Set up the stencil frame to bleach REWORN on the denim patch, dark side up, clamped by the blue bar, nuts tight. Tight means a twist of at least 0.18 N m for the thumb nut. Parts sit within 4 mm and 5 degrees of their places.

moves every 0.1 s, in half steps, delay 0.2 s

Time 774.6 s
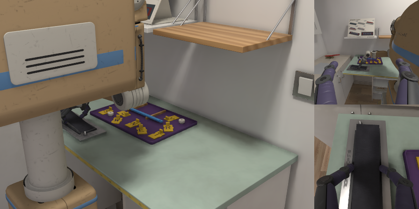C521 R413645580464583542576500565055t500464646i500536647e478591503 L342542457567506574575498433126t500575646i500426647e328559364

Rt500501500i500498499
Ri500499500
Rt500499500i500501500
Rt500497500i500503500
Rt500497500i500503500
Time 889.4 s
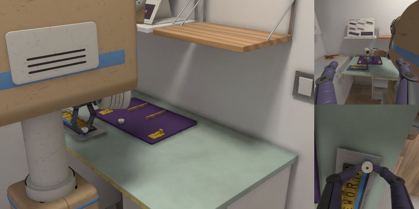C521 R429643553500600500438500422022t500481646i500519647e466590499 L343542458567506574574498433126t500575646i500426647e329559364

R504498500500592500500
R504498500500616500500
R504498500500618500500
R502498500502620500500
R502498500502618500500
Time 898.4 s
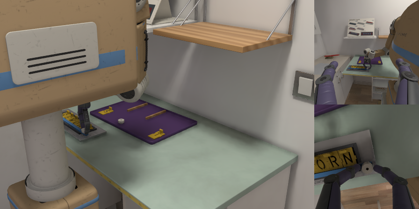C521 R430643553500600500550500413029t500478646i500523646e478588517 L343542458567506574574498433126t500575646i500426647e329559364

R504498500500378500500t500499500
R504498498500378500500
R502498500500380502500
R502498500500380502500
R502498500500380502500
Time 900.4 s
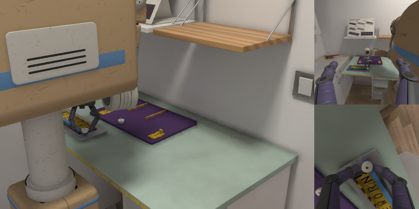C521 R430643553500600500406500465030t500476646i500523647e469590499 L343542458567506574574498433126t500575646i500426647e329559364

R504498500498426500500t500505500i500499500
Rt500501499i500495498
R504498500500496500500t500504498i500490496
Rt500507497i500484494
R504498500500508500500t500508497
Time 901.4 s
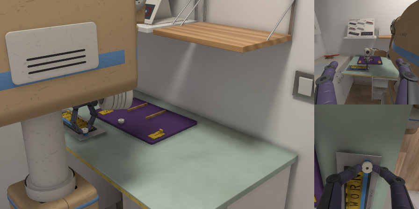C521 R430643553500600500415500447020t500483645i500519646e469590499 L343542458567506574574498433126t500575646i500426647e329559364

R502496500500622502500
R502496500500622502500
R502498500500620500500
R502498502500620500500
R502496502502622500500
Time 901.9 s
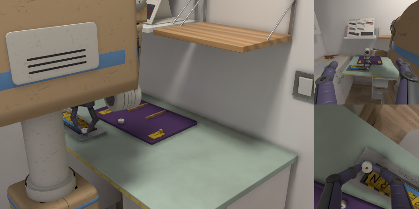C521 R430643553500600500410500544020t500482645i500518646e473590500 L343542458567506574574498433126t500575646i500426647e329559364

R502496500502620500500i500489496
R502498500500620500500
R502498502500620500500
R502496502500620500500
R502496502502624500500
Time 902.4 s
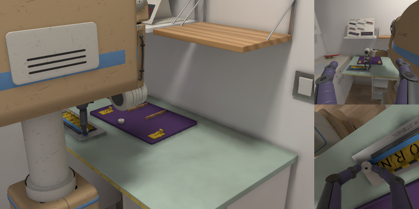C521 R430643553500600500510500600020t500481646i500517646e477590505 L343542458567506574574498433126t500575646i500426647e329559364

R502498502502612500500
R502498502500574500500
R502496502500526500500
hold
hold
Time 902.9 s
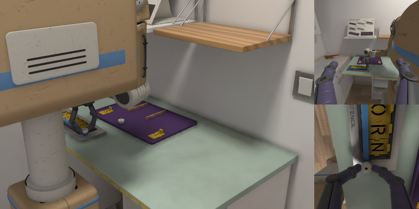C521 R430643553500600500583500556020t500481646i500517646e478590508 L343542458567506574574498433126t500575646i500426647e329559364

R502498502500502500500t500512496i500486495
R502498502500510500500t500520492i500475489
R502496502502520500500t500524489i500470485
R504496502502530500500i500469484
R504498502500534500500i500470485
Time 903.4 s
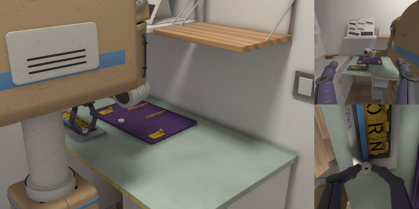C521 R430643553500600500586500550018t500482645i500517646e478590509 L343542458567506574574498433126t500575646i500426647e329559364

R504496504500534500500t500521490i500471486
R504496504500536500500i500472486
R504496502502536500500
R504496502502536500500
R504496504500536500500
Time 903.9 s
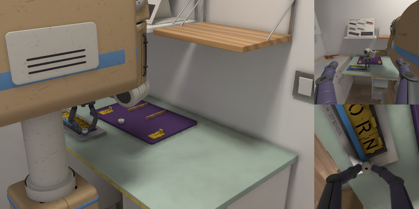C521 R430643552500600500598500521018t500482645i500517646e479590510 L343542458567506574574498433126t500575646i500426647e329559364

R504496504500536500500i500473487
R504496502500536500500
R504496502500536500500
R504496502500534500500
R504496502500536500500
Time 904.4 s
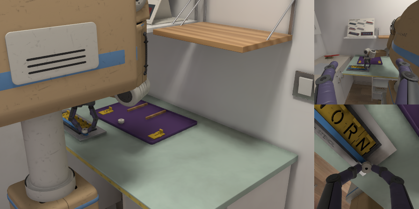C521 R430643552500600500599500490018t500482645i500517646e479589512 L343542458567506574574498433126t500575646i500426647e329559364

R504496502500536500500
R504496502500536500500
R504496502500536500500
R504496502500536498500
R504496502500534498500
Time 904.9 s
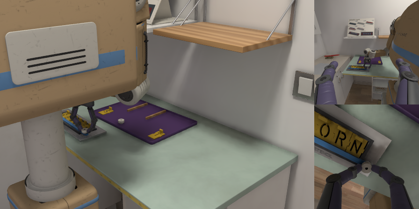C521 R430643552500600500591500458018t500482645i500517646e479589514 L343542458567506574574498433126t500575646i500426647e329559364

R504496502500536500500
R504496502500536500500
R504496502500536500500
R504496502500536500500
R504496502500536500500
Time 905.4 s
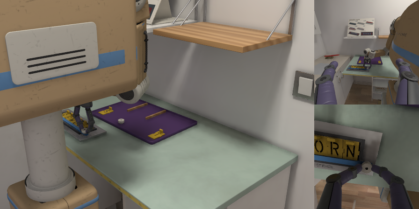C521 R430643553500600500570500428018t500483645i500517646e478588516 L343542458567506574574498433126t500575646i500426647e329559364

R504496502500534500500
R504496502500522500500
hold
hold
Rt500515494i500478491
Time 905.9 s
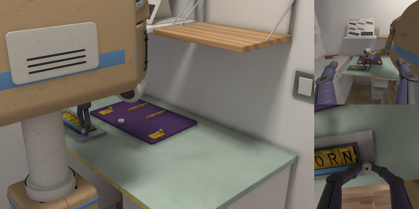C521 R430643553500600500549500413018t500483645i500517646e478588518 L343542458567506574574498433126t500575646i500426647e329559364

Rt500505498i500492498
Rt500499500i500501500
Rt500497500i500503500
R502498500t500496500i500503499
hold
Rt500499500
Rt500499500i500502500
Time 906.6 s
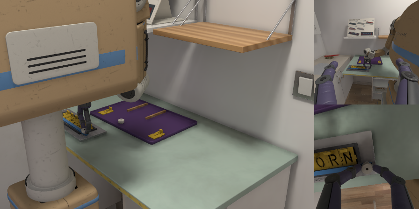C521 R430643553500600500548500412025t500479645i500521647e478588518 L343542458567506574574498433126t500575646i500426647e329559364

R502498500500492500500
R504498498500452500500t500498500
R504498498500406500500t500499501
R504498498500382502500t500499501
R502498498500378502500
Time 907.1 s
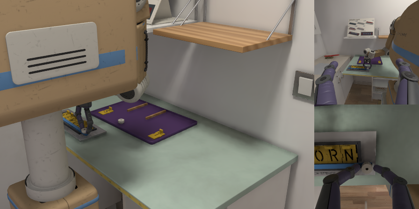C521 R430643553500600500575500434030t500477645i500523646e479588516 L343542458567506574574498433126t500575646i500426647e329559364

R502498500502380502500
R502498500502378500500
R504498498500380500500
R504498498500378500500t500505500i500496500
R504498500500378502500
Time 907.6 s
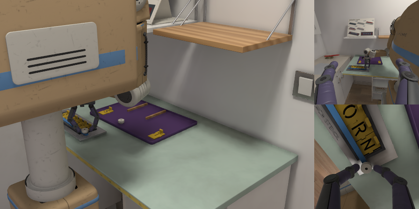C521 R430643553500600500596499528030t500476646i500523646e479590511 L343542458567506574574498433126t500575646i500426647e329559364

R502498500500386502500t500506500i500496500
R504498500500428500500t500500499i500496500
Rt500503499i500498500
Rt500506498i500493498
R502498500t500510497i500489496
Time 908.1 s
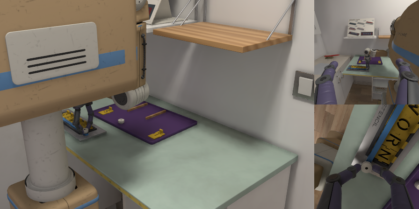C521 R430643553500600500540500592023t500480646i500519647e478590506 L343542458567506574574498433126t500575646i500426647e329559364

Rt500513495i500484493
R502498500500504502500t500520492i500475488
R502498500500510502500t500522490i500471485
R502496500500522500500t500523489i500469484
R502496500500532500500
R502496502500536500500
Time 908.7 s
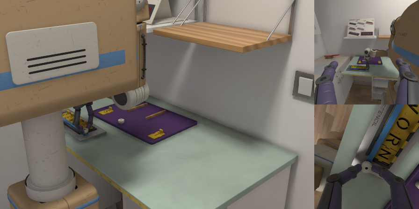C521 R430643552500600500547500588019t500482646i500517646e478590506 L343542458567506574574498433126t500575646i500426647e329559364

R502496502500536500500
R502496502500528500500
R502496502500520500500
R502496502502516500500
R502496504502514500500
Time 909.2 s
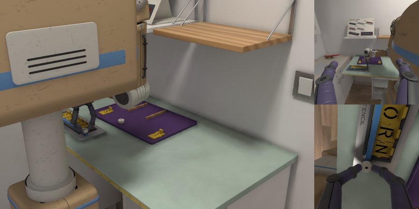C521 R430643552500600500567500574019t500482646i500517646e478590507 L344542458567506574574498433126t500575646i500426647e329559364

R500496504500512502500
R500496506500514502500
R500496506502524500500t500522490i500470485
R500496506502532500500
R500496506502528502500
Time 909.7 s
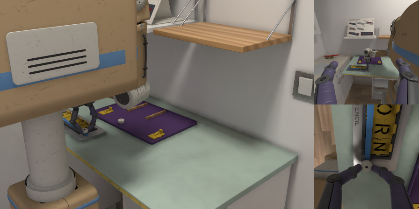C521 R430643552500600499576500565018t500482646i500517645e478590507 L344542458567506574574498433126t500575646i500426647e329559364

R500498506502518502500t500522490i500471485
R502498506500514500500
R502496506500514500500
R502498504500514500500
R502498502502514500500
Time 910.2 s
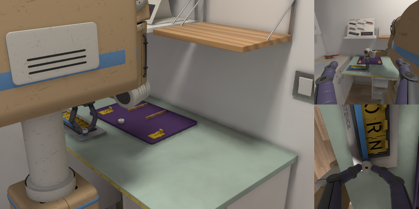C521 R430643552500600500587500549018t500482646i500517645e478590509 L343542458567506574574498433126t500575646i500426647e329559365

R502496502502522500500
R502498502500530500500
R504498502500526500500
R504496502500520500500t500521491i500472486
R504498502500516500500
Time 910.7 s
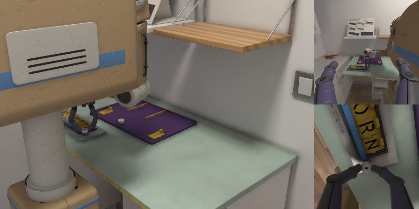C521 R430643552500600500595500530018t500482646i500517646e479590510 L343542458567506574574498433126t500575646i500426647e329559364

R504498500500498500500
hold
hold
hold
hold
